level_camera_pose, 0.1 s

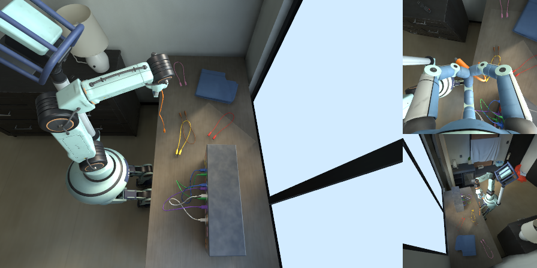R -178 693 583, -28 85 44, 89 40 -23, 1, tips 0 -9 130, 8 1 134, -9 2 134. Base. Camera 1208, 4 89 45, 100 -5 0
R456673396472585544589540477001t500500500i500500500m500500500 B500500500

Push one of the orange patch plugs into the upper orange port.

R456657396481582554590536477000t500505497i483494487m515494488
